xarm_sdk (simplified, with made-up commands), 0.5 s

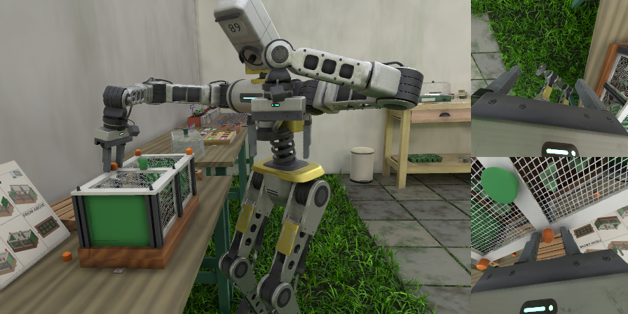R 570 -122 218, 11 -19 -98, 87 50 0, 42. L 350 361 292, 0 0 -100, 50 -87 0, 110. Base. Camera 873 866 457, -60 -76 -23, -78 63 -5
right.set_servo_cartesian([569.7, -122.0, 217.9, 179.8, 12.6, 119.8])
right.set_gripper_position(325)
left.set_servo_cartesian([350.2, 361.1, 292.1, -180.0, 0.0, 30.0])
left.set_gripper_position(850)
base.move(0.0, 0.0, 0.0)

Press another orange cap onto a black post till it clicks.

right.set_servo_cartesian([565.1, -135.9, 257.8, 179.5, 12.2, 120.2])
left.set_servo_cartesian([350.2, 361.1, 291.8, -180.0, 0.1, 30.0])
base.move(-0.2, -0.1, 0.0)
